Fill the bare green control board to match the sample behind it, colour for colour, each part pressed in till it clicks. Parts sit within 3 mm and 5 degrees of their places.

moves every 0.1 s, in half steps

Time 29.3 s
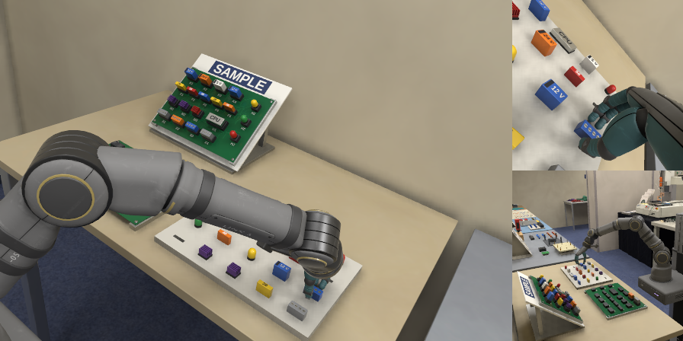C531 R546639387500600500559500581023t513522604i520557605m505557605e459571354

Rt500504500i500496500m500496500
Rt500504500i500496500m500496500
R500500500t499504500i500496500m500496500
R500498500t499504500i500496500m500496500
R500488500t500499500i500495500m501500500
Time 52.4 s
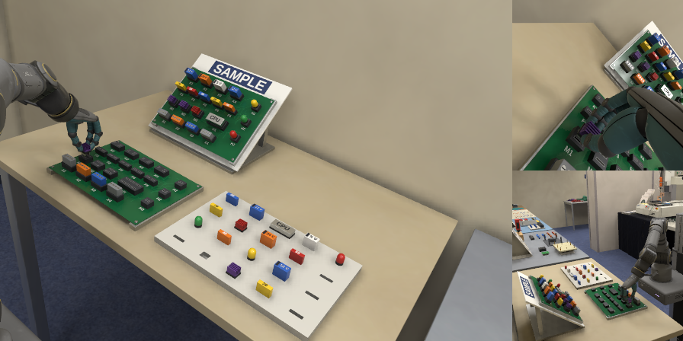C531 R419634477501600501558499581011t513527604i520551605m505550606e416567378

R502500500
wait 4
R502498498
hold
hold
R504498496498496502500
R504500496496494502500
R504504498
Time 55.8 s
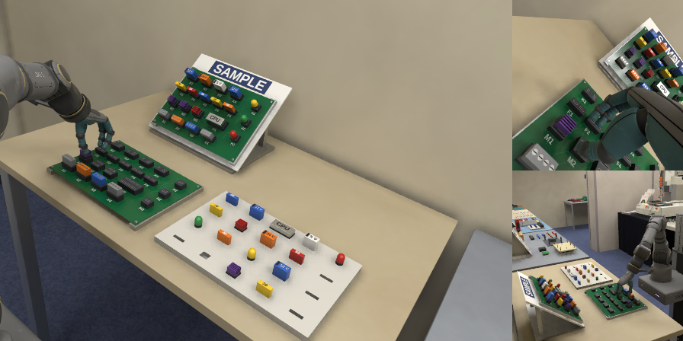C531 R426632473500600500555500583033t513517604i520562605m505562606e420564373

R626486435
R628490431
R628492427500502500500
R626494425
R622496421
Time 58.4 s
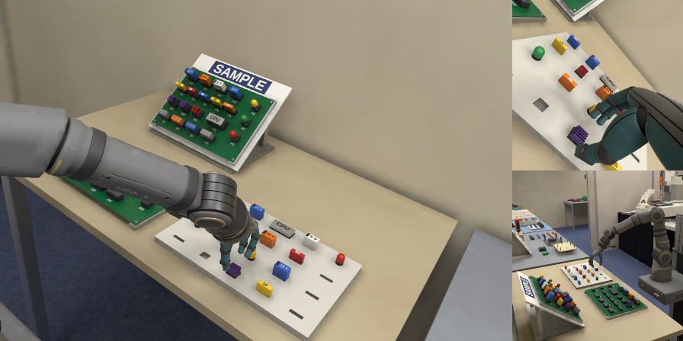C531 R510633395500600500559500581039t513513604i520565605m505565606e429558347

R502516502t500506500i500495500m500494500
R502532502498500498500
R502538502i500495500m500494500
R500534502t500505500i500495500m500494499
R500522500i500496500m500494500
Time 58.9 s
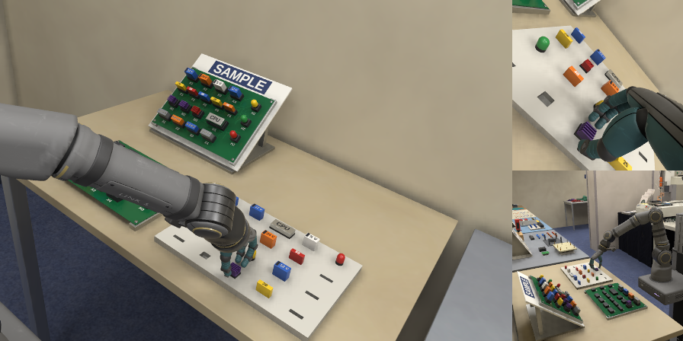C531 R511639395501600500559500581025t513520605i520558605m505557605e431558348

R500512500t500504500i500495500m500494500
Rt500504500i500495500m500495500
Rt500504500i500495500m500494500
Rt500504500i500495500m500494500
R500498500t499505500i500495500m500500499
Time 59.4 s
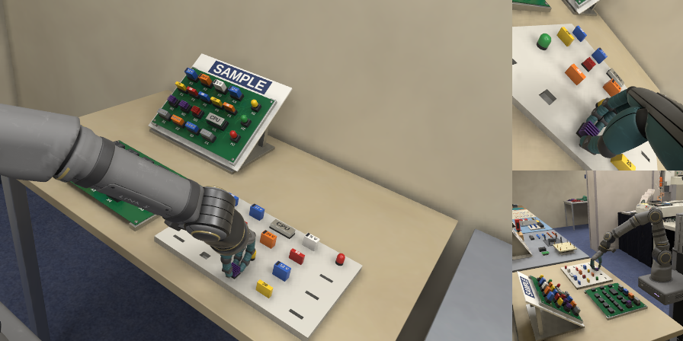C531 R511640395501600500559500581014t513525605i520551606m505551606e431558349

R500488500t499501500i500498500m500498499
R498478504t500508498i499497499m500494498
R485464526t502515495i499494498m500490497
R469456551t502520492i499492496m499489495
R448456583
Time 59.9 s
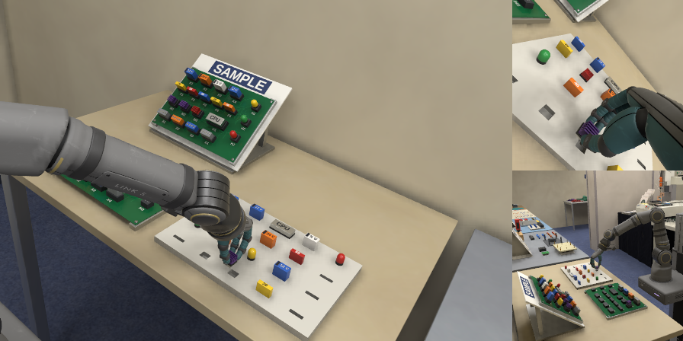C531 R508634400501600500559500581011t513527604i520550605m505550606e429558347

R432464604t502520493i498490497m499488495
R421472618i498490497
R415478622502500500500
R409482622
R405486620
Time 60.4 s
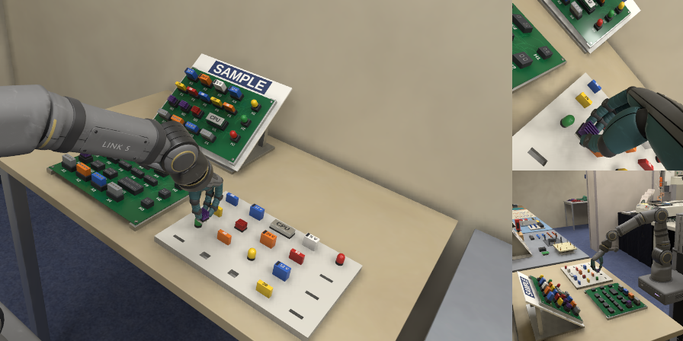C531 R492629423501600500559500581011t514526605i520550605m505549606e426557348

R399490616502498500500
R395494612
R390496608
R384498601
R380498595502500500500
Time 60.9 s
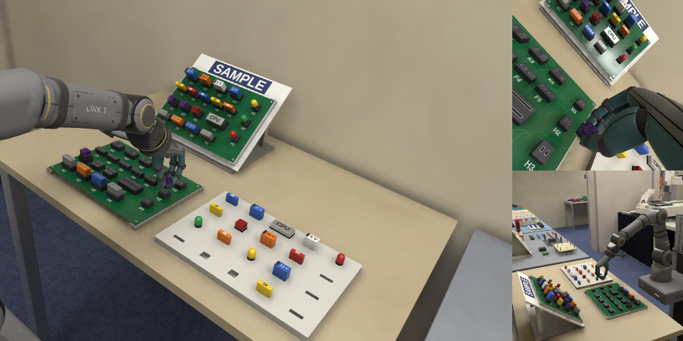C531 R470628445501600500558500581011t514526605i520550605m505549606e425558353

R376500589
R372504585
R370506581502500500500
R368510575
R370512571
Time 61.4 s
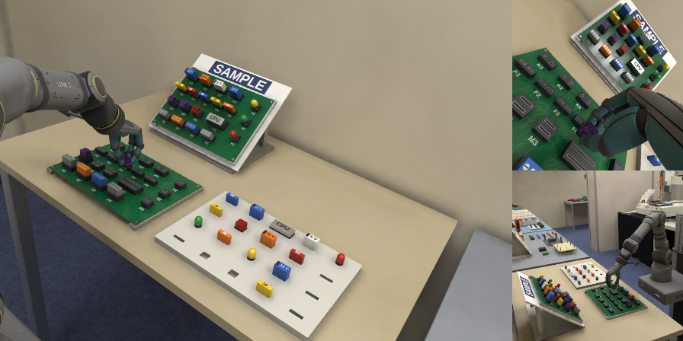C531 R445629461501600500558499581011t514526605i520550605m505549606e424560362

R383518561502498500500
R401522550
R433524532t500520493
R464522517
hold
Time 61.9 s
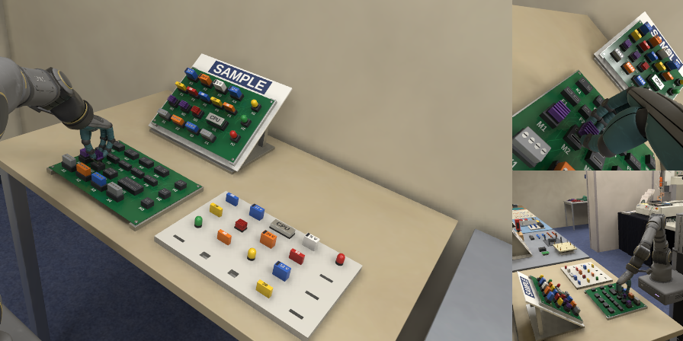C531 R429634470501600501558499582011t513526605i520550605m505549606e421563371

hold
hold
hold
R502500500498496498500
R502502500496494496500
R504504500494494496500
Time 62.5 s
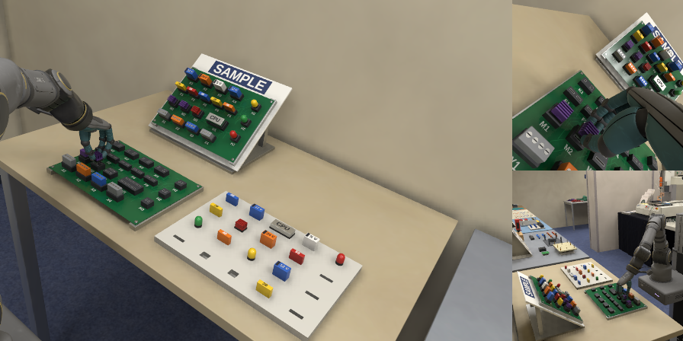C531 R428634470502600500556499583011t513526605i520550605m505549606e420564372

R504508500
R502514498
R502518498
R502524500
R500528500
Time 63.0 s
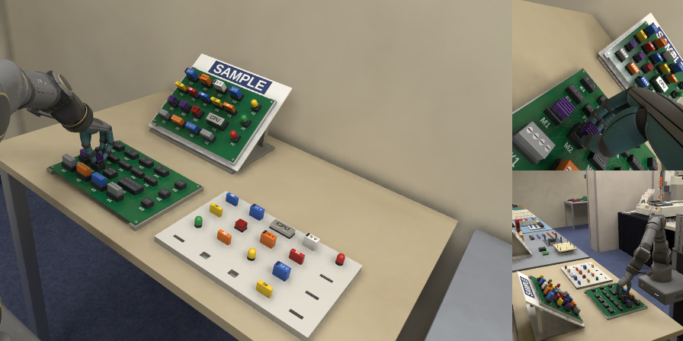C531 R429636470503600499555499584011t513526605i520549605m505549606e421564373

R500528500
hold
R498510500
R500496500
R502494500
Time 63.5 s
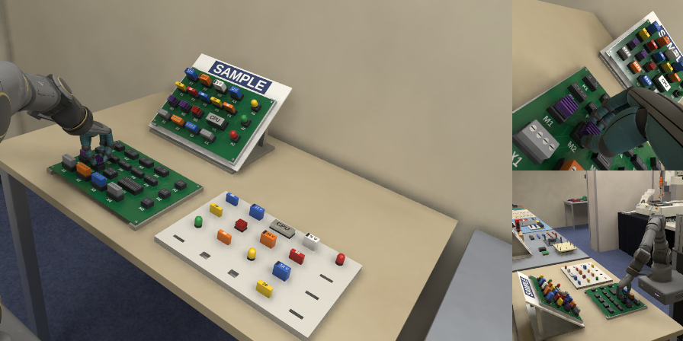C531 R429637470504600498555499584010t512526605i520550605m505549606e420564373

R502494500
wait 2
R502496500t501515495i499493497m499492495
R502498500t500505499i500497499m500497499
Rt500499500i500501500m500501500
R502496500t500499500i500501500m500502500
R504484498t500499500i500502500m500502500
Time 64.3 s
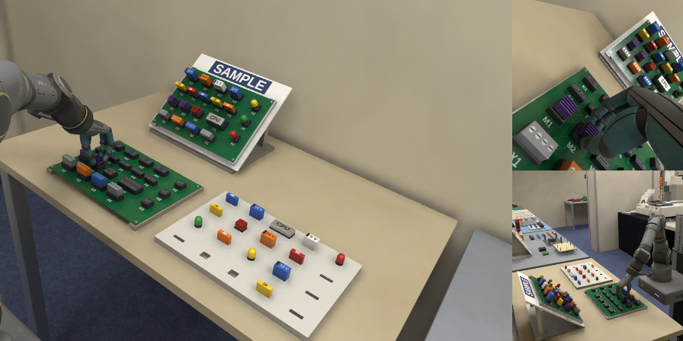C531 R429637470503600498555500584015t512524605i520551605m505551607e420564373

R510472494t500498500i500503500m500502500
R538464481t500495499i500506500m500506499
R571466466t500490499i500510500m500512499
R603474450500502502500i500510500m500513499
R621480439m500509499
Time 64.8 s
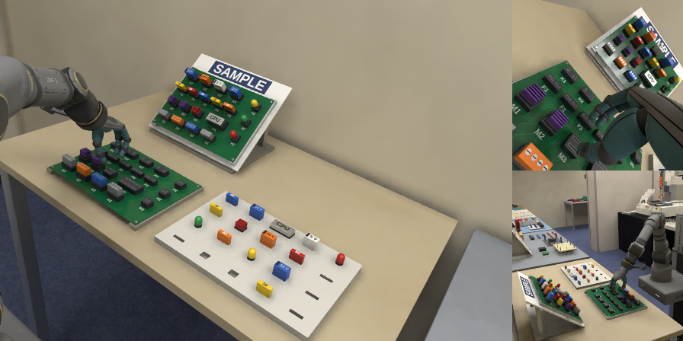C531 R440631464503600499555500583035t512515604i520562605m505563606e422562368

R634486435502502502500i500504500
R638492433m500501500
R640496431502504502500
R638498431
R640500431
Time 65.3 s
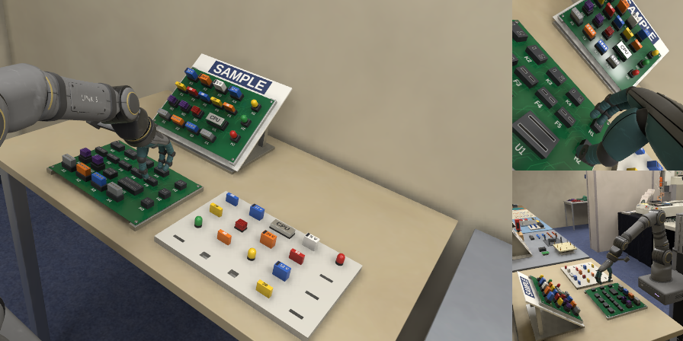C531 R466630451502600500557499582039t512513604i520565605m505565605e426559359

R638502433500502500500
R640504431500502500500
R640504431500504500500
R640506431
R636510433500502502500
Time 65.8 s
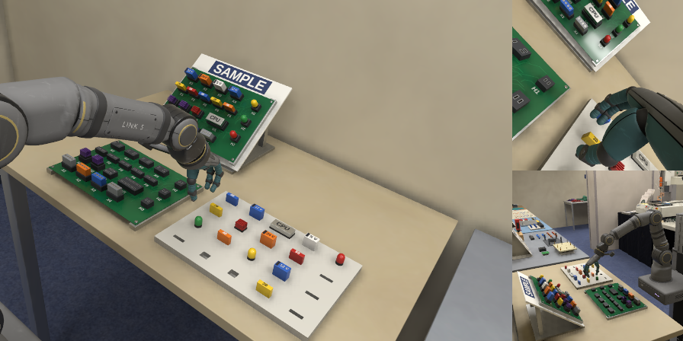C531 R494630438501600500558500581039t512513604i520565605m505565605e432560357

R625512439500502502500
R611514447
R583516458502502500500
R557516471
R532510485
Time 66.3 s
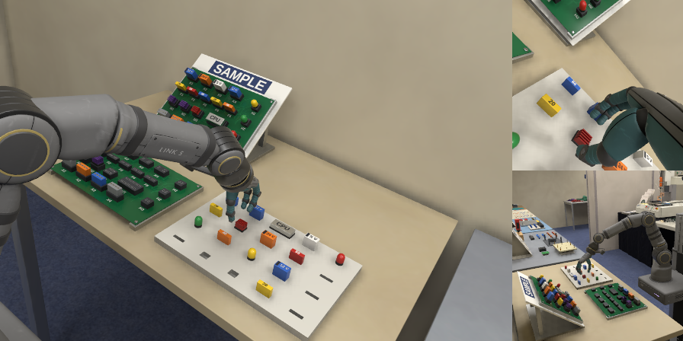C531 R512633428500600500559500581039t512513604i520565605m505565605e441562358

hold
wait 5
R500500500
R498502500
hold
hold
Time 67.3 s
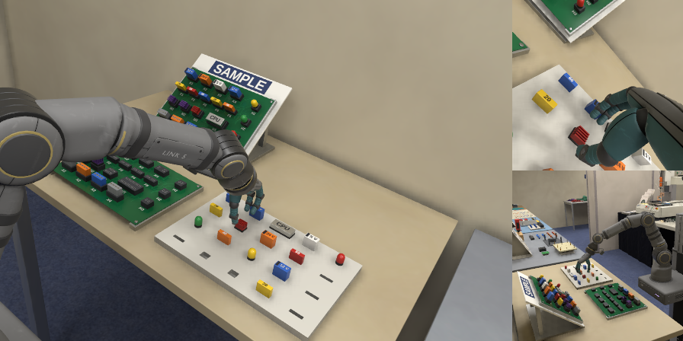C531 R513634428500600501559499581039t512513604i520565605m505565605e442563359

hold
hold
R502514500498500500500t501505501i500495500m500495500
R502528502
R502536502i500495500m500495500
R502532502t500505500i500495500m500495500
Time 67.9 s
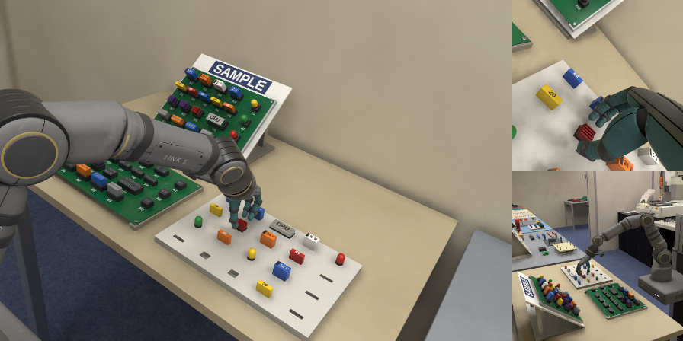C531 R513638428500600500559500581029t513518605i520560605m505560605e443563359

R502520500t500505500i500495500m500495500
Rt500505500i500495500m500495500
Rt500505500i500494500m500495500
Rt500505500i500494500m500495500
Rt500505500i500494500m500495500
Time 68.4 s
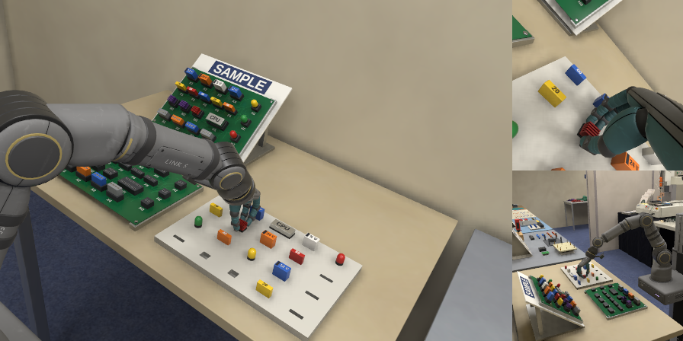C531 R513640428500600500559500581015t513525605i520551606m505552605e443564360

R500498500t500506500i500494500m500495500
R500490500t500504499i499497499m500498499
R496478502t501511496i498494497m500496497
R480460512t502518493i498491496m499493496
R459446523t502520492i498490496m499492496
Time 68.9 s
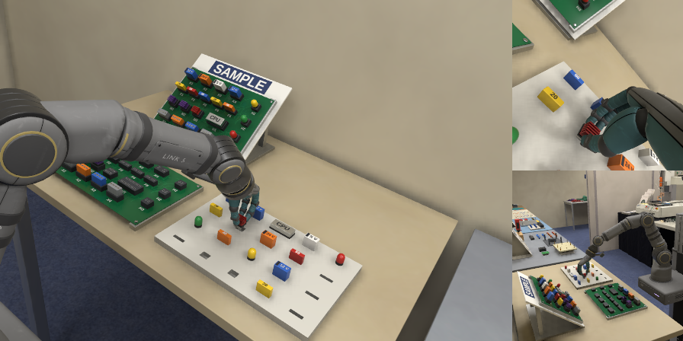C531 R512636429500600500559500581011t513527604i520550605m505551605e442563359

R427444542m499492497
R401452556t502519493
R382466565500498500500
R374476567m500491496
R370484567
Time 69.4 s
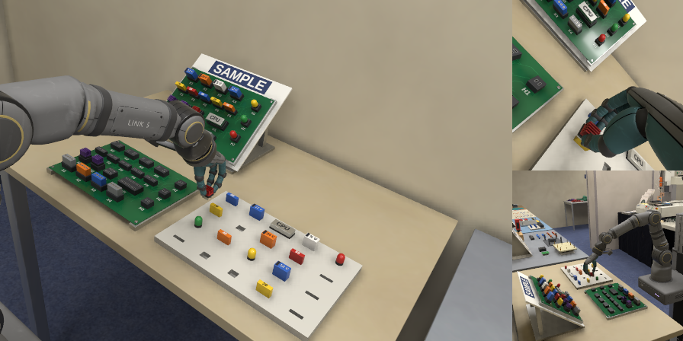C531 R491628440501600500559500581011t513527604i520550605m505551605e433560358

R368488565
R367494563
R365496561502498500500
R363502559
R363506555
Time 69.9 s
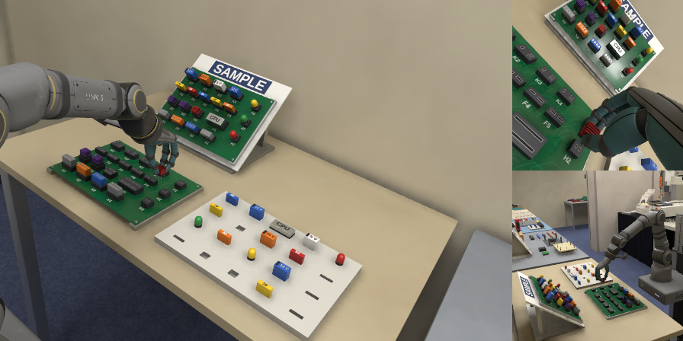C531 R464627453501600500558499581011t513527604i520550605m505551605e426559359

R363510553
R365516551
R381522543502500500500
R401528536
R435528523
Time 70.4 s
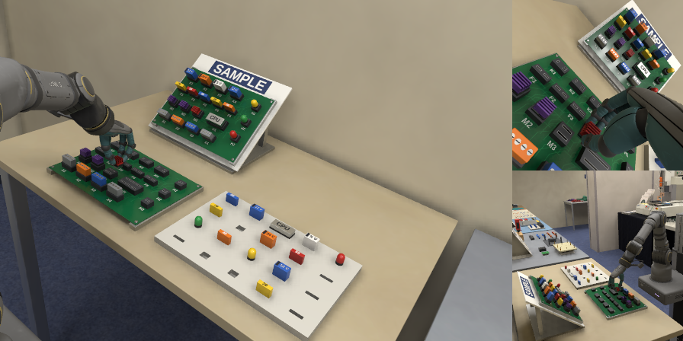C531 R440631462501600501558499582011t513527604i520550605m505551605e423560364

R464524511
hold
hold
R500502500
hold
hold
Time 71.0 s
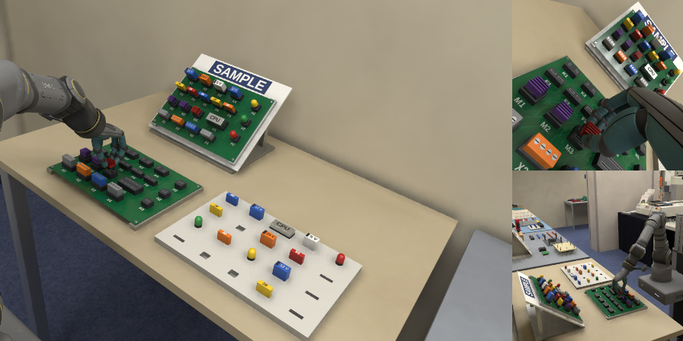C531 R437634463501600501558499582011t513527604i520550605m505551605e422561366

R502500500502502502500
R504502500502506504500
R504506500
R504512500
R502516500
